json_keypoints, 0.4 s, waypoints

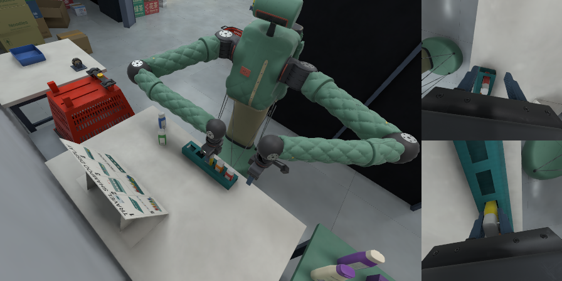R 660 59 81, 1 0 -100, -99 14 -1, 26. L 690 286 171, 0 0 -100, 99 -13 0, 58. Base. Camera 1187 278 891, -59 -26 -76, -53 84 12
{"right": {"points": [659.3, 59.9, 201.3, 682.8, 56.2, 81.4, 637.1, 62.6, 81.2]}, "left": {"points": [689.9, 285.9, 291.5, 728.5, 281.0, 171.4, 651.1, 291.1, 171.5]}, "base": [0.0, 0.0, 0.000]}

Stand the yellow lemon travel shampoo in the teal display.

{"right": {"points": [659.5, 59.7, 191.1, 680.2, 56.5, 71.3, 640.3, 62.1, 71.0]}, "left": {"points": [689.9, 285.9, 291.9, 728.6, 281.0, 171.9, 651.2, 291.0, 171.9]}, "base": [0.0, 0.1, 0.000]}
